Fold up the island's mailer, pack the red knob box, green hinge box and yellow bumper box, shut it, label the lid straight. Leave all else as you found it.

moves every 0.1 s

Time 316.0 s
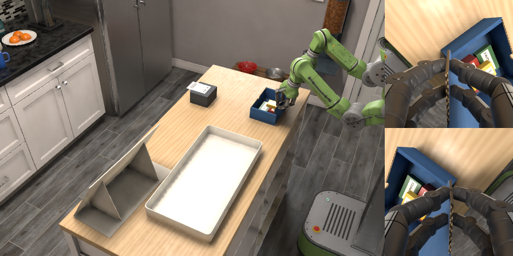C540 R635774677470595502595530511000t519496646i518509646m482507646r482493646e717750649 L604774623484595525462470587000t518506646i518492646m482494646r482507646e669750567

R498498498507482498500 L501498503495518505500
R498499497507482498500m500484492 L502499503495518505500
R498499497508481498500 L502499503494519505500
R498499497508481498500 L501499503494519505500
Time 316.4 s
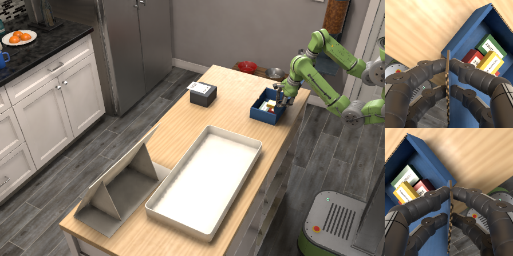C540 R633774676472596505589524538000t519496646i518509646m482506646r482492646e716748649 L604774625483596522488476596000t518506646i518492646m482494646r482508646e669748568

R498499497507482498500 L501499504494519505500
R498499498507482498500 L501499504494518505500
R498499497507481497500 L501499504494518505500
R498499497507481496500 L502499504494518505500
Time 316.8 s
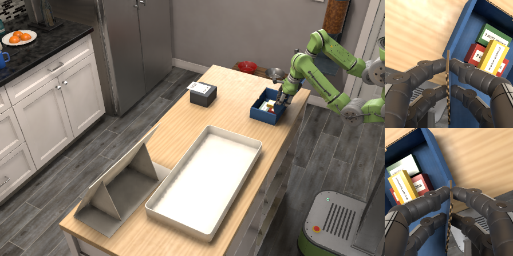C540 R632773675474596508577516562000t519496646i518509646m482505646r482491646e715746649 L604773627481596518515484598000t518506646i518492646m482494646r482508646e668746569

R497500497507482496500i500480490m500486493r500520490 L502499504494519504500
R497500497508482496500 L502499504493519504500m500515492
R498500497508481496500 L502499504493518504500
R498500497507481496500 L502499504493518504500
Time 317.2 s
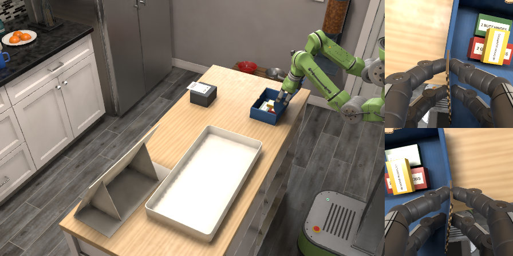C540 R630773674477597511559505581000t519496646i518509646m482505646r482491646e713743649 L605773629479597514540495592000t518506646i518492646m482495645r482508647e668743570

R499500497507482496500 L502499504493519504500
R499500497507482496500 L502499504493519504500
R499500496507481496500t499512494m500488493 L502500504492518504500
R499501496507481496500 L503500504492518504500
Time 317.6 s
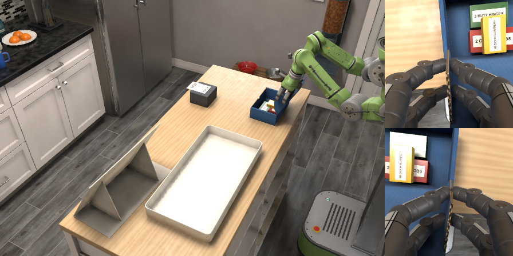C540 R629773672479597515536494593000t519496646i518509646m482504645r482490646e712741648 L605773631477597510562507578000t518506646i518492646m482495645r482509647e668741572

R499501496508481496500 L503500504493518504500
R500501497507483496500 L503500503493517504500
R500501499505489497500 L503500502495512503500i500520490m500513494
hold
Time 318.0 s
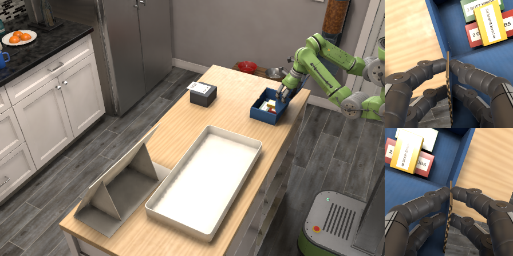C540 R629773670480596519516484597000t518496646i518509646m482504645r482490647e712740647 L606773632474596506576516563000t518506646i518492646m482496645r482509647e668740573

Rm500490494r500522489 Lt501489495m500512494r500478488
hold
hold
R501500503500501501500t500506497i500489495m500495497r500512495 L499500498501500500500t500494497i500510495m500506497r500488494
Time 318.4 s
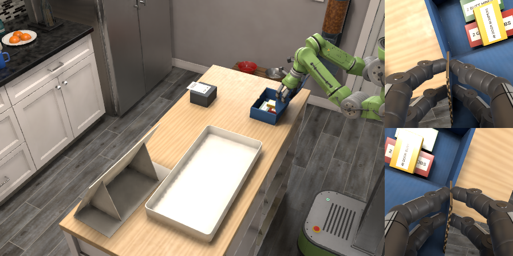C540 R628773670480596519516484597000t518496646i518509646m482504645r482490647e712740647 L606773632475597506576516563000t518506646i518492646m482496645r482509647e668740573

R502500504498504501500t500499500i500499500m500499500r500500501 L498500497503498500500t499500500i500501500m500501500r500499500
R502501505498506501500i500501500m500501500r500499500 L498500497503496500500t500501500i500499500m500499500r500501500
R502501505498506501500t500498500i500501500m500502500r500499500 L498500497503495499500t500502500i500499500m500498500r500501500
R501501504497506502500t500498500i500501500m500503500r500500499 L498501497503494499500t500502500i500499500m500497500r500501500
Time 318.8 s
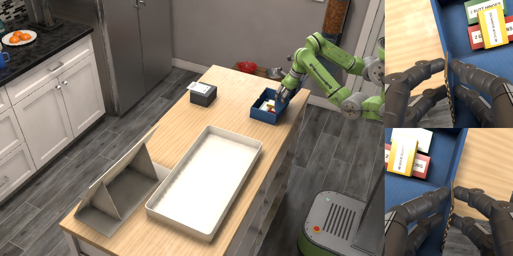C540 R629773672480596517524488596003t518494646i518512647m482505645r482486648e712740647 L605773631476597508571512570003t517507646i518489647m482495645r482513648e668740572

R501501504497507502500t500497500i500501499m500503500r500499499 L498500497503494499500t500503500i500499499m500497500r500501499
R502500504497507502500t500490500i500508499m500510501r500494499 L498500497503493499500t501509500i500493499m500490500r500507498
R502497504497507502500t500485500i500515499m500515501r500487498 L498497496503493498500t501514500i500486499m500485501r500513498
R502484505495508503500t500484500i500519499m500517501r500483498 L496484495505492497500t501515500i500482499m500483501r500517498
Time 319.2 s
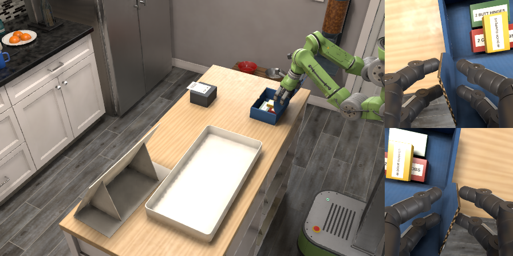C540 R629772674479597515534493594025t518482646i518523646m482516646r482478646e712741648 L604772630477597510564507577024t518519646i518479646m482484646r482521646e668741572

R502469508492510504500i500517499m500512501r500491500 L494469494508491495500i500484499r500515499
R503456511489510505500i500506500r500498500e488486510 L493457493510490493500i500492499r500505500
R505452511488512505500i500497501r500503501e487486512 L490456493510490492500i500501500r500498501e492486502
R509461505489520507500i500493501 L481484500506494493500i500505501e477491509
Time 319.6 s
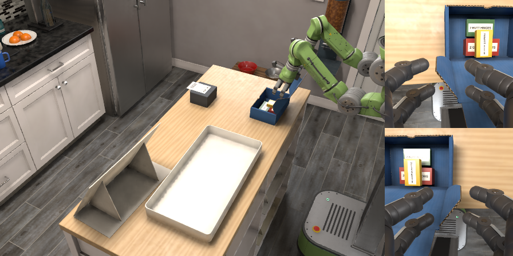C540 R630755678473596504549510586041t518474646i518531646m482525647r482473646e708736652 L600756628484596521552491585040t519526646i518470646m482475646r482529646e663735573

R513474498490529507500m500501500 L473518509502498493500i500505501e475502514
R516480495491533507500i500496500 L468536514500500494500r500498500
R516481493491534507500t500501500i500498500m500499500r500501500 L468539514500500495500
R516482490491535507500t500502499i500497499m500496499r500504499 L472540515499500495500i500501500
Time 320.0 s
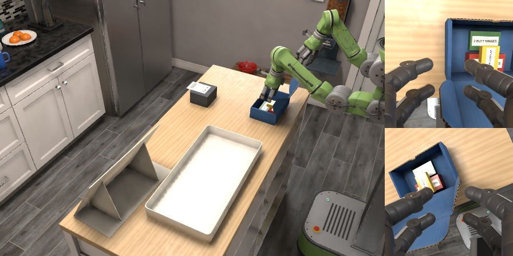C540 R636746676464593506581527553036t518475646i518526646m482525647r482474647e712738651 L587771633494598520551486585036t519526646i518473646m482474646r482526646e652736579

R514485485491535507500t500506499i500492498m500491498r500509498 L478542516498500495500
R511489477490534508500t500500501i500499500m500501500r500500501 L487544518496500495500
R508494468489533509500i500501501m500503501r500497501 L496543519494500495500
R505499462489533510500 L501528513
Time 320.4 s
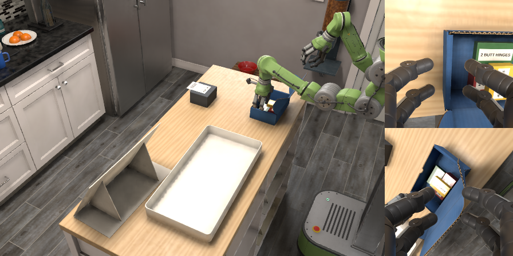C540 R640742666457589512590543505032t518476647i518524646m482524646r482476647e717742647 L582788640503599513550488586036t519526646i518474646m482474646r482526646e643738586

R503501458489533511500r500498500e514511489 L501511505
R503501455489533511500e516506490
R503500457489530510500e511503493 Le500501500
R503500473493519507500
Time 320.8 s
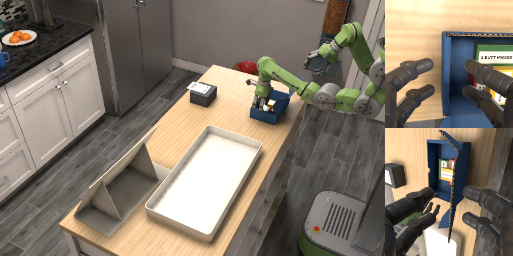C540 R640742649451585520575553460033t518475647i518525646m482525647r482475647e722745643 L583789641502599513550488586036t519526646i518474646m482474646r482526646e642739587

R501500490497508503500
hold
hold
hold
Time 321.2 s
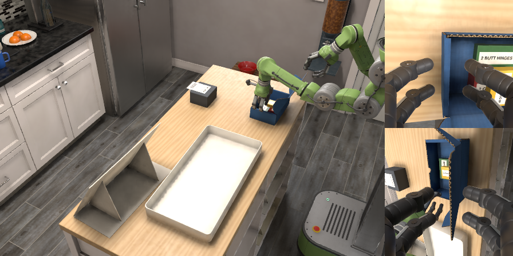C540 R640742649451584521573553457033t518475647i518525646m482525647r482475647e722746643 L582789641502599513550488586036t519526646i518474646m482474646r482526646e642738587

L502499499
R502499498
R502500498
hold
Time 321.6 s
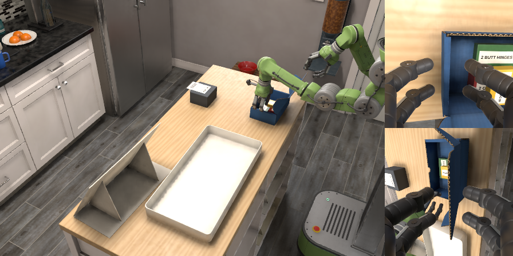C540 R640742648451584521573553457033t518475647i518525646m482525647r482475647e723746643 L583789641502599513550488586036t519526646i518474646m482474646r482526646e643739587

hold
hold
R493512503 L501512500499501499500
R485525505500501500500t500504500i500497500m500497500r500503500e495513500 L501526500497501498500t500498500i500502500m500502500r500498500e498502502
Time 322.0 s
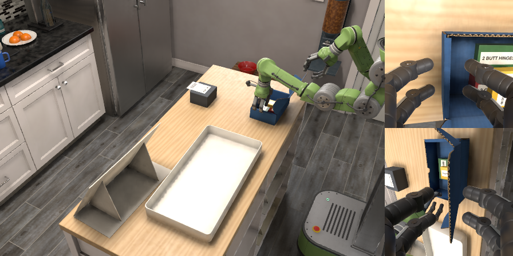C540 R638746649451584521573553457033t518475647i518525646m482525647r482475647e722747643 L583793641503599512550488586036t519526646i518474646m482474646r482526646e642739587

R482529506t500506500i500495500m500495500r500505500 L501533500497500497500t500496500i500505500m500505500r500496500
R485525506t500506500m500495500r500505500 L501530500498500498500r500496500
R492514504t500506500i500495500m500495500r500505500 L501519499499500499500t500496500i500505500m500505500r500496500
Rt500506500i500495500m500495500r500505500 Lt500496500i500505500m500505500r500496500
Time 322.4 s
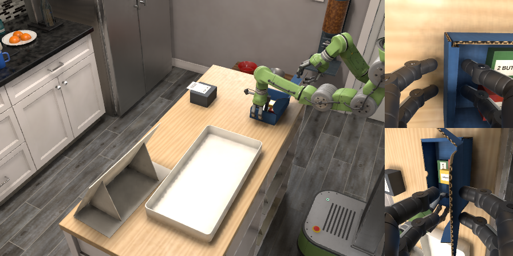C540 R633754651451585521573553457020t518483647i518519646m482519647r482481647e720753643 L582803641506599509550489586026t519521646i518479646m482480646r482522646e641741589

R502499498t500506500i500495500m500495500r500505500 Li500505500m500505500r500496500
Rt500506500i500495500m500495500r500505500 Lt500496500i500505500m500505500r500496500
Rt500506500i500495500m500495500r500505500 Lt500496500i500505500m500505500r500496500
Rt500506500i500495500m500495500r500505500 Li500505500m500505500r500496500
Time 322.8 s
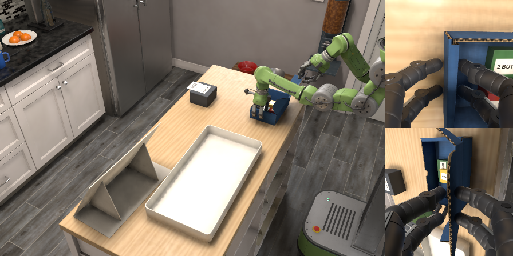C540 R633754651451584521573553457007t518491647i518513647m482513647r482487647e720753643 L583803641505599509550489586015t519516646i518485646m482486647r482517646e641741588

Rt500506500i500495500m500495500r500505500 Lt500496500i500505500m500505500r500496500
Ri500495500m500495500r500505500 Lt500496500i500505500m500505500r500496500
Rt500502500i500495500m500494500r500505500 Li500505500m500505500r500496500
R503500499500500499500i500500499m500500499r500505500 Li500505500m500500499r500496500
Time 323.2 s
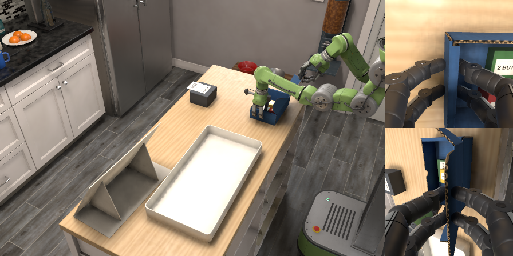C540 R633754651451585521573553457000t518493648i518510647m482509648r482492647e720753643 L583803641505599509550489586008t519513646i518489647m482489647r482513647e641741588

R509504495498500496500t500507497i500495498m500494497r500505498 Lt500501500i500500499m500499499r500496500
R515508491495500493500t500514493i500485493m500485492r500514493 Lt500496499i500506497m500507497r500495498
R518511490494500491500t500519490i500475487m500475487r500521487 Lt500489495i500516492m500518493r500486493
R518513490494500489500t500520489i500474485m500473485r500522487 Lt500483492i500525487m500526487r500477487
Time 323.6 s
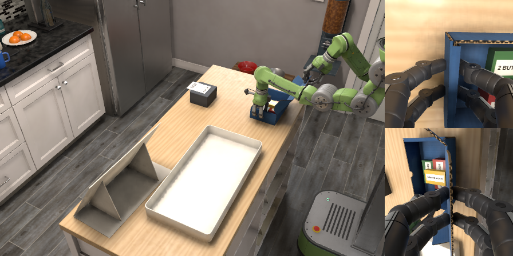C540 R639758648460590516578543454000t518496647i518509646m482509646r482496645e722751643 L583803641506599509550489586005t519512646i518491646m482491646r482511646e641741588

R515514491493500488500r500520488e505483501 Lt500483492i500526486m500526486r500476487e499501501
R512515494492500487500t500519490r500519489
R507515497491500486500 Li500524487m500525487
R502516500491500485500
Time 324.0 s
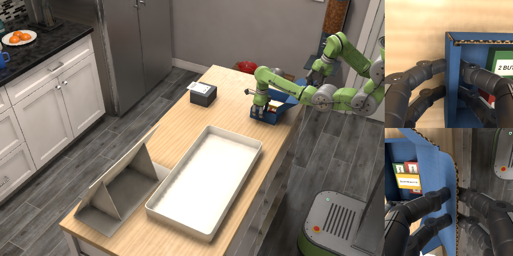C540 R644763645478597506584522451000t518497646i518510646m482510647r482497644e723744644 L583803641505599509550490586004t519511646i518491646m482491646r482511646e641741589

R497519502490501484500t501518490r500517491
R495523504490501484500t501516491r500515492
R494526504491501486500t500516491r500517490
R495527503492500487500 L503499501
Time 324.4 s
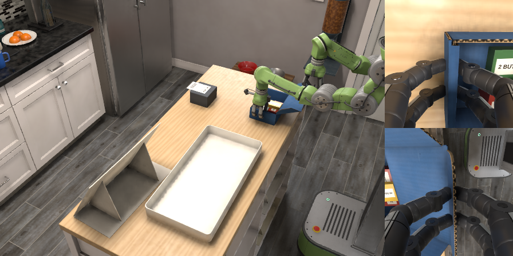C540 R643771645500600493586497449000t518498645i518511646m482511647r482498644e716737645 L582803641505599509550490586004t519511646i518491646m482491646r482511646e640741589

R496526502493500488500
R498523501494501490500i500473486m500472486r500519488
R499515501496501495500
hold
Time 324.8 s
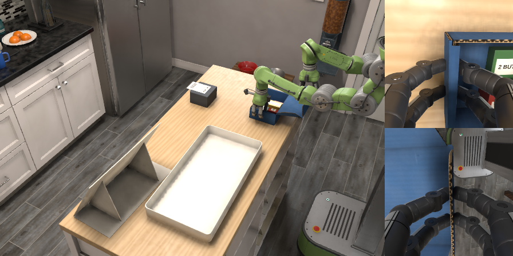C540 R643779645513598485585481450000t518497646i518510646m482511647r482498644e710735646 L582803641505599509550490586004t519511646i518491646m482491646r482511646e641741589

hold
hold
R496502502497500494500t500517490i500474487m500473487r500521487
R493505504493500488500
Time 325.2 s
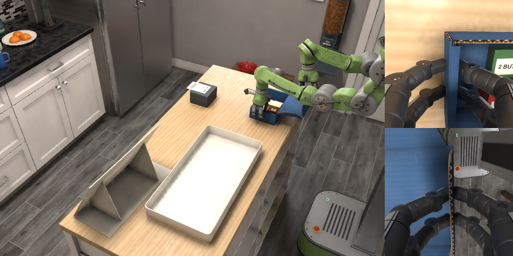C540 R642780646519597482583475451000t518497646i518510646m482511647r482498644e708734647 L582803641505599509550490586004t519511646i518491646m482491646r482511646e641741589

R491505505491500485500
R492505505491500485500
R493504504492501486500
R496504502494501490500
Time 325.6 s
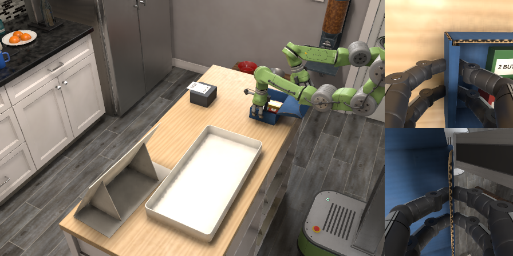C540 R640782647539587470575451455000t518497646i518510646m482511647r482498644e693722651 L582803641505599509550490586004t519511646i518491646m482491646r482511646e641741588

R498502501
R500500500499500500500
R500499500
Li500525486m500526486r500477488
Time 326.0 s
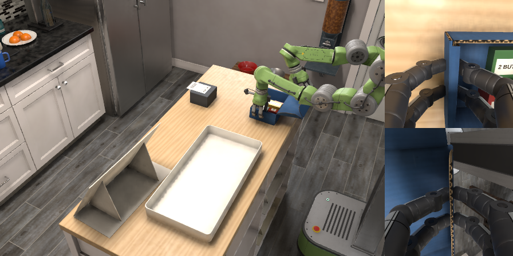C540 R640782647541586468574448457000t518497646i518510646m482511647r482497644e690720652 L582803641505599509550490586004t519511646i518491646m482491646r482511646e641741588

hold
hold
R500499500503501505500t500509496i500487495m500486495r500512494
R501498499505501510500t499500500i500499500m500499500r500501500
R503497499506500513500t500499500i500501500m500501500r500499500
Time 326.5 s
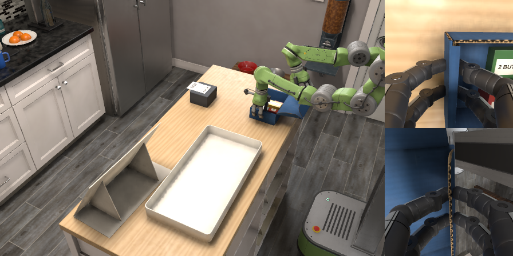C540 R640782647536589471577455454000t518497646i518511647m482511647r482497645e694723651 L582803641505599509550490586004t519511646i518491646m482491646r482511646e641741588

R503497499507500513500t500499499i500501499m500501499r500499499
R502498499507500512500t500498499i500501499m500501499r500498499e522522494 Le499499501
R502497499506500512500t500497500i500501500m500501500r500497500
R501491500506501513500t500489501i500507500m500507499r500490501
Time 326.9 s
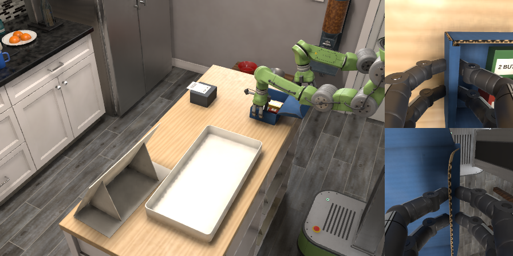C540 R640781647519596479583473451005t518494646i518515646m482515647r482494644e704731648 L582803641505599509550490586004t519511646i518491646m482491646r482511646e641741588

R499483502506501515500t500484501i500514500m500513499r500484502 Lt500488494i500519490m500520490r500482492
R498478504507500517500t500481501i500521499m500519498r500480502 Lt500496498i500507497m500507497r500494497
R498475506507500517500i500519499m500517498 Lt500501500i500499500m500499500r500501500
R501474511506502516500i500508500m500507500 Lt500501500r500501500
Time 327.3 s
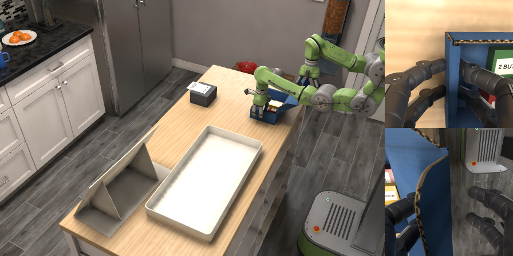C540 R639773649497599489586497449043t518475647i518534646m482532646r482476647e714735646 L583803641506599509550489586006t519512646i518490646m482490646r482512646e641741588

R506474519505504514500t500497500i500497500m500497501 Lt500501500i500498500m500498500r500501500
R512474530504506512500i500492501m500493501 Lt500502500i500498500m500498500r500502500
R517475539503507509500 L501495499t500506500i500493500m500493500r500505500
R519476543503508508500i500496500 L499476497t500512500i500487500m500487500r500511500
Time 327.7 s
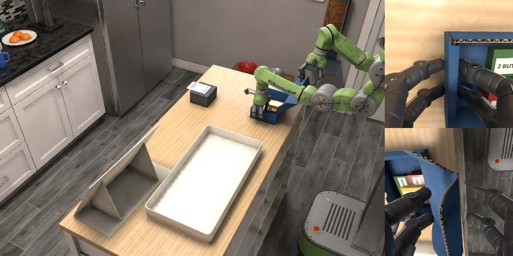C540 R642762660478597495581515443043t518472647i518530647m482529647r482472647e722737646 L583802641506599509550489586012t519515646i518487646m482487646r482515646e641741588

R519479543503509508500 L497457493t500513500i500485500m500485500r500513500
R519488541502511507500 L497452486502496501500
R519500537500514506500i500499500 L497459478504491502500
R517513530498515505500 L497468471506487503500
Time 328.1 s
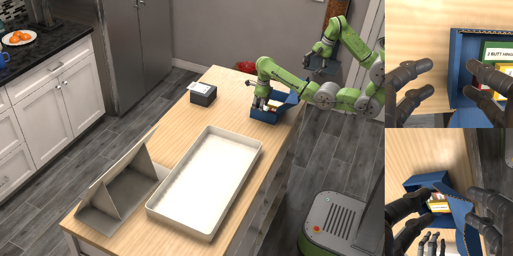C540 R650757678467595501569524431041t518472647i518529647m482528647r482472647e727739645 L581785636503599513545487588039t519528646i518473646m482473646r482527646e642737585

R513524522498514504500 L497473467507485503500
R508536508499509502500 L499477466508483503500
R504542495 L500479467508481503500
R502528492 L505484472507476500500
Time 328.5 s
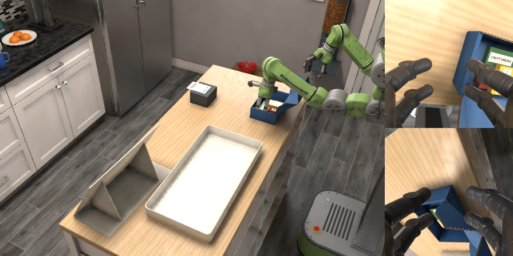C540 R653770682464593503558525422040t518472647i518528647m482528647r482472647e732749642 L580775623493597524524479595040t519528646i518472646m482472646r482528646e649740575

R501511496 L510488478506470497500
L514493483506466494500
R501500500 L516495485506464493500
L517496486507464492500
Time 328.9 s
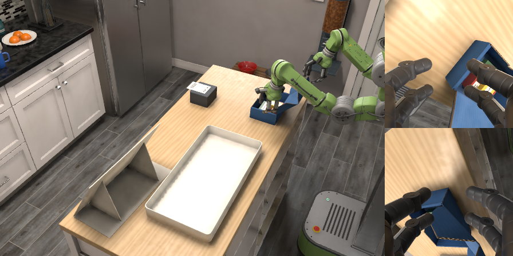C540 R653773681464593504558525422040t518472647i518528647m482528647r482472647e733750642 L585771615487595528477469592040t519528646i518472646m482472646r482528646e657744569

L517496487507465492500
L516496487506465491500
L516496486505466490500
L516496486506466489500
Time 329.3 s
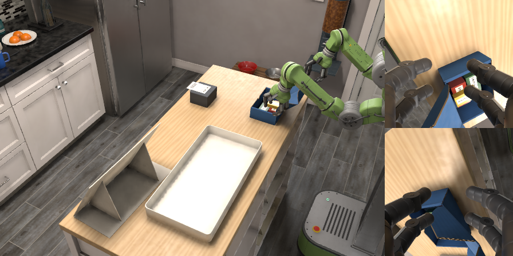C540 R653773681464593504558525422040t518472647i518528647m482528647r482472647e733750642 L591770610484594530432467566040t519528646i518472646m482472646r482528646e664748565

L517496487506466489500
L517497488505466489500
L520499489505467489500
L529508496504478493500
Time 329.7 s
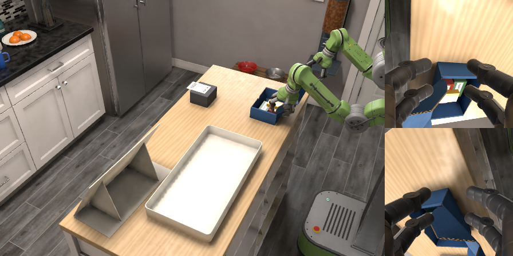C540 R653773681464593504558525422040t518472647i518528647m482528647r482472647e733750642 L598768605483594530405476522040t519528646i518472646m482472646r482528646e670750563

L536517502501490496500
L527514503
L511505501
hold
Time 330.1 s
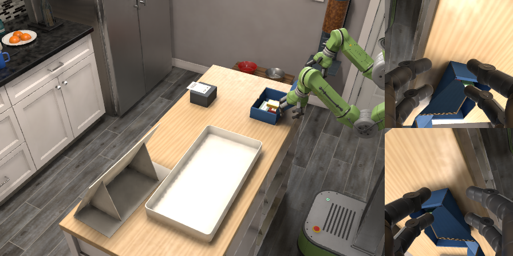C540 R653773681464593504558525423040t518472647i518528647m482528647r482472647e733750642 L608773605484594529403479513040t519528646i518472646m482472646r482528646e678754559

hold
hold
hold
hold
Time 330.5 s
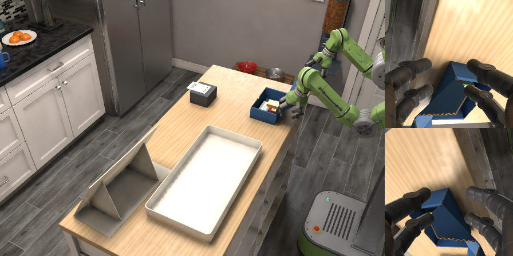C540 R653773681464593504558525422040t518472647i518528647m482528647r482472647e733750642 L608773605484594529403480514040t519528646i518472646m482472646r482528646e678754559

R500500500
R500500500
hold
hold
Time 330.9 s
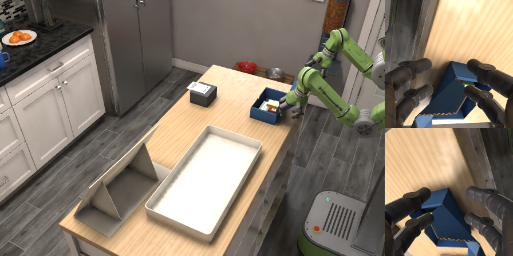C540 R653773682464593504558525423040t518472647i518528647m482528647r482472647e733750642 L608773605484594529403480514040t519528646i518472646m482472646r482528646e678754560

R496502490498499500500 L508502509
R491504481497499499500 L515505518
R487504479497499498500 L517505523
R484501482498499498500 L513503523
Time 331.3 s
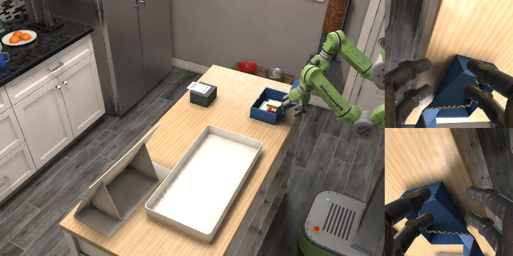C540 R649775675466594500559521422040t518472647i518528647m482528647r482472647e731751643 L613775613484594529403479514040t519528646i518472646m482472646r482528646e679755559

R480496488498499499500e480506510 L505498522501500499500e498501502
R477493493497499499500e485505507 L496494523501500498500e483499513
R475494498495499499500e472497513 L489493523501501496500
R474496502494499498500e470494514 L485494523501501495500
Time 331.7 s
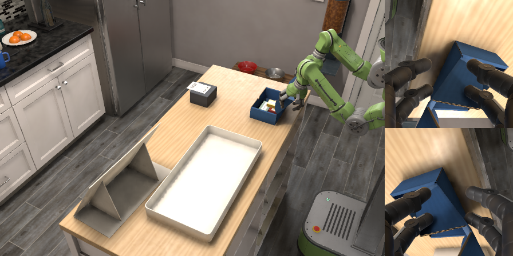C540 R639773672468595495561516422040t518472647i518528647m482528647r482471647e722751647 L611773622488595530402483514040t519528646i518472646m482472646r482528646e673755564

R474499508494499496500e467494516 L481499520500501493500
R476504512494499495500 L477503517499501492500r500500501
R476507514494499494500 L476507514498501491500
R478510513494500492500 L476510513497500490500
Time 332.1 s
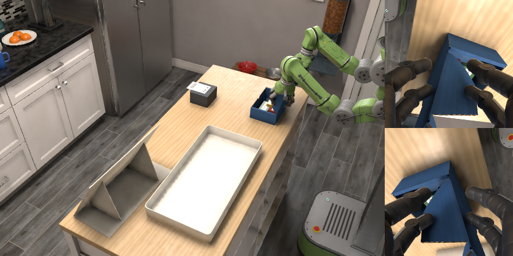C540 R629775677476596486562504422040t518472647i518528647m482528647r482472647e708747654 L602775629500596528401496515040t519528646i518472646m482472646r482529647e660750572

R479511513494500491500 L477512513495500489500
R481513511494500490500 L480513511494500490500r500499500
R488508506496500494500 L488508507496500494500
R497502502499500498500
